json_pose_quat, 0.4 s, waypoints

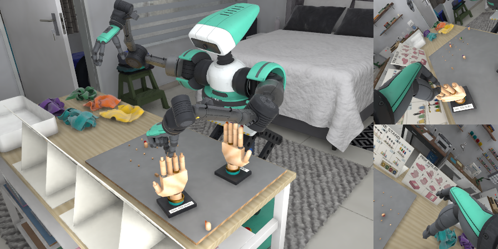R 461 -302 1193, 0 -1 -100, 100 0 0, 96, tips 15 -12 123, 21 106 124, 4 106 125, -13 107 122, -28 104 102. L 613 216 1020, -8 -10 -99, 6 99 -10, 0, tips 14 -36 124, 16 -52 126, 7 -45 63, -10 -43 56, -22 -42 51. Base. Camera 1127 875 1512, -60 -67 -44, -72 69 -6
{"right": {"position": [0.461, -0.302, 1.193], "rotation": [0.003, 0.707, 0.707, -0.002], "gripper": 0.096, "thumb": [0.015, -0.012, 0.123], "index": [0.021, 0.106, 0.124], "middle": [0.004, 0.106, 0.125], "ring": [-0.013, 0.107, 0.122], "little": [-0.028, 0.104, 0.102]}, "left": {"position": [0.613, 0.216, 1.020], "rotation": [0.037, -0.033, -0.997, 0.051], "gripper": 0.000, "thumb": [0.014, -0.036, 0.124], "index": [0.016, -0.052, 0.126], "middle": [0.007, -0.045, 0.063], "ring": [-0.010, -0.043, 0.056], "little": [-0.022, -0.042, 0.051]}, "base": [0.000, 0.000, 0.000]}

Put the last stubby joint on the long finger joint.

{"right": {"position": [0.461, -0.302, 1.192], "rotation": [0.000, 0.707, 0.707, 0.000]}, "left": {"position": [0.614, 0.216, 1.027], "rotation": [0.031, -0.033, -0.998, 0.051], "thumb": [0.014, -0.034, 0.124], "index": [0.016, -0.055, 0.126], "middle": [0.007, -0.045, 0.062]}}
